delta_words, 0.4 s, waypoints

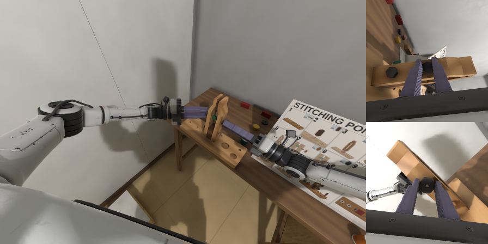R 187 396 353, -72 1 70, 41 81 42, 35. L 111 396 431, 100 1 2, 1 -100 -1, 22. Base. Head 15 47. Camera 561, 0 73 68, 100 0 0

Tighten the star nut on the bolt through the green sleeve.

R up 1 near 1 tipnear 18 ccw 1 tipleft 18 close 13 L right 0 tipaway 0 close 22 B500500500 E500500
